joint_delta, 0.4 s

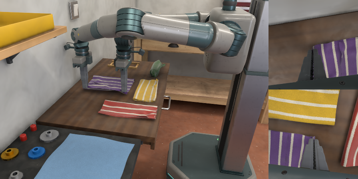R joints 92 -17 -94 70 -87 86 -92, 526 253 843, 0 1 -100, 1 100 1, 2. L joints 105 28 -121 72 111 -72 36, 736 251 842, 0 0 -100, -1 -100 0, 3. Torso joints 595. Base. Camera 279 1210 1333, 18 -88 -45, -98 -20 1

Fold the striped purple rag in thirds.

R518545522560512503516498 L528470489503512483525501 B500500500
